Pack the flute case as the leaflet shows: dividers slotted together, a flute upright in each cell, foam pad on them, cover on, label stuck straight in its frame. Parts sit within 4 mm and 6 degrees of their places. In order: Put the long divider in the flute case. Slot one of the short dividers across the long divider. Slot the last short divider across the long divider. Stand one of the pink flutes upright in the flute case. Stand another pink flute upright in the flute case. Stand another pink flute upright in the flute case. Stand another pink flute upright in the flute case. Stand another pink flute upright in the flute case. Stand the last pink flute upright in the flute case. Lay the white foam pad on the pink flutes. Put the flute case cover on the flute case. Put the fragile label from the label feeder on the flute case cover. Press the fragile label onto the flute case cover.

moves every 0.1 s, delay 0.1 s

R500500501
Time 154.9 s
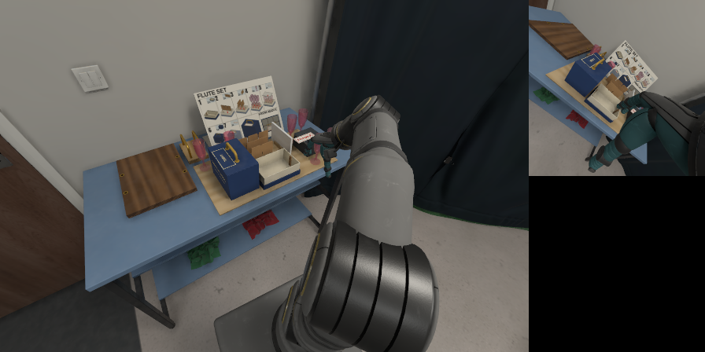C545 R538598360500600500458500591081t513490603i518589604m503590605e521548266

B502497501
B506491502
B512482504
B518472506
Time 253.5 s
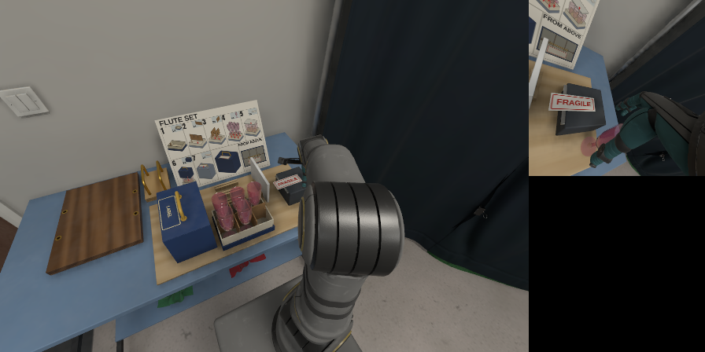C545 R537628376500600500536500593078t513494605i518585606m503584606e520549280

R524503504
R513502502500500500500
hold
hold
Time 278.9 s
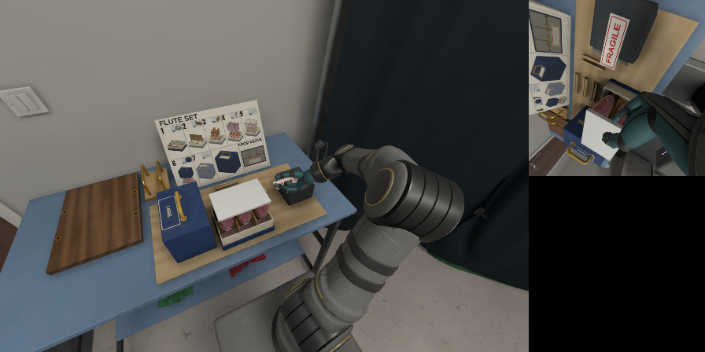C545 R510623365400501503501600500011t513523604i513556605m505537561e547557294

hold
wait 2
Rt503501501i500504501m500500501
Rt523512498i499518501m499500512
Rt539528488i502543493m498524539
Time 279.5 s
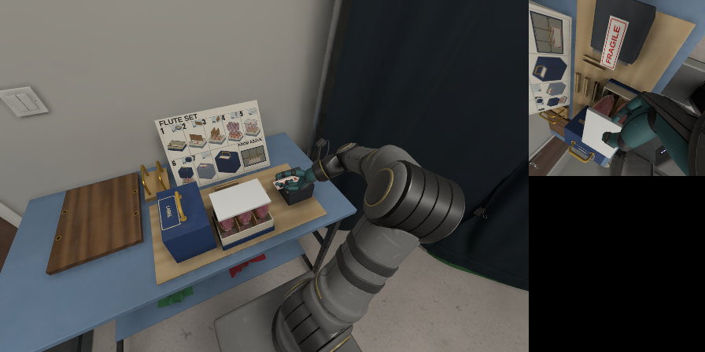C545 R511622365400501503501600500011t514523604i513558606m505536563e546557293

Rt540543474i504552482m496568538
Rt520550463i509545477m499586515
Rt498543466i508527481m500570491
Rt489527477i506512489
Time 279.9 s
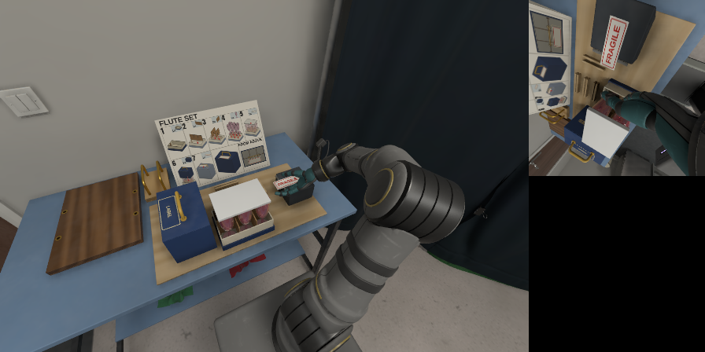C545 R511622365400501503501600500028t558568577i518612589m502605602e546557293

Rt495511489i503501498m501510493
Rt497503498i500486509m501494504
Rt502499501i498466512m500473510
Rt503496504i497457506m500456506
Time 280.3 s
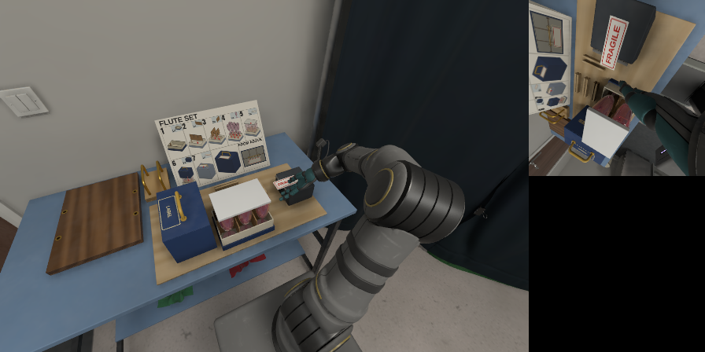C545 R511622365400501503501600500017t550586562i522611589m504620594e546557293

Rt503495505i498463497m500457498
Rt504496503i499480494
Rt502498501i500492496
Rt501499500i500497498m500495498
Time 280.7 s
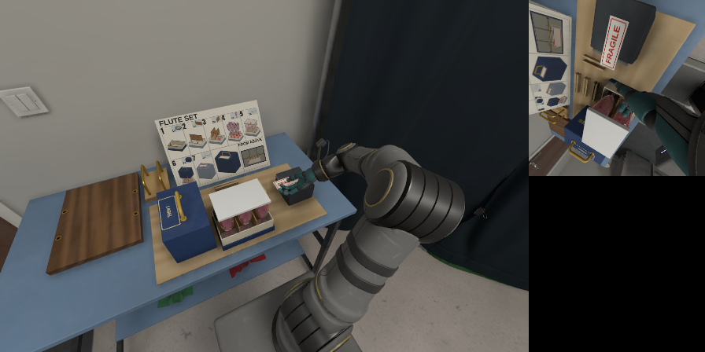C545 R511622365400501503501600500000t554581566i519569590m504574595e546557293

Rt500499501
R495496501501500497500t500499501
R487490502504500491500m500500499
R474483503508499482500
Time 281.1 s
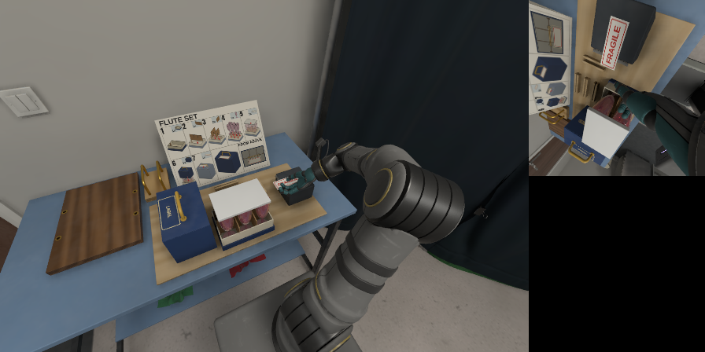C545 R510621365400503503503600501000t554580567i519567588m504570594e546557293

R462477503512498474500
R451475500514498468500
R442476497515497465500
R437482492514497463500e435496460
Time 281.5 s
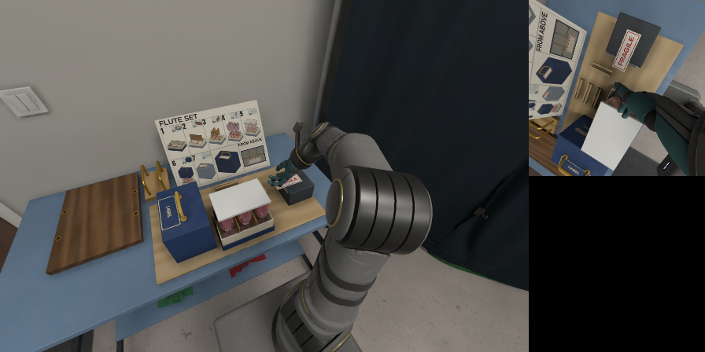C545 R497615366406533503533593515000t554580567i519567588m504571593e529550286

R435488488512496463500e445503465
R434495484510496464500e453507473
R434498483509495465500e456511480
R435501481509495466500
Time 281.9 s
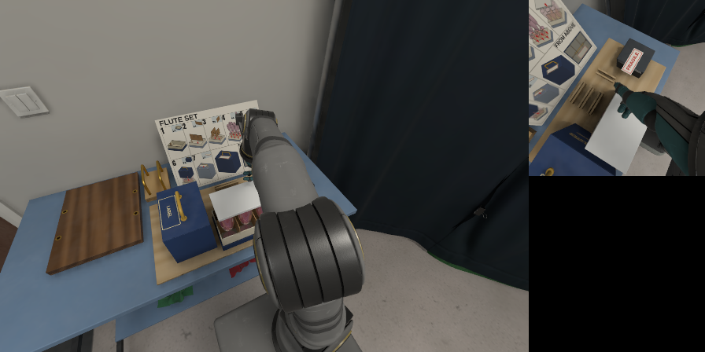C545 R476612362429570507568567529000t554580567i519567588m504571593e509550273

R435502481508496466500
R435507480507496467500
R436513481506496469500
R443520482504497474500
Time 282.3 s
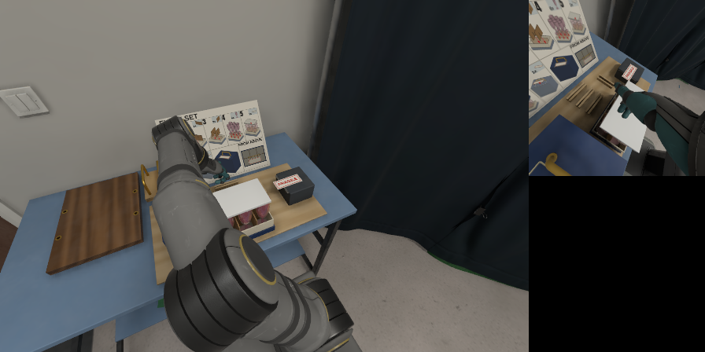C545 R454614355462592512587531538000t554580567i519567588m504571593e489558268

R452523485502498480500
R464521489501499486500
R476516492500499491500
R486510496500499495500
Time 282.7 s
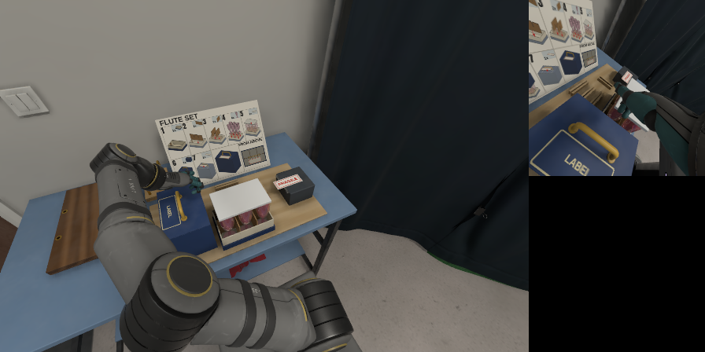C545 R439621350485598514591508540000t554580567i519567588m504571593e472572269

hold
R498501500
hold
hold
hold
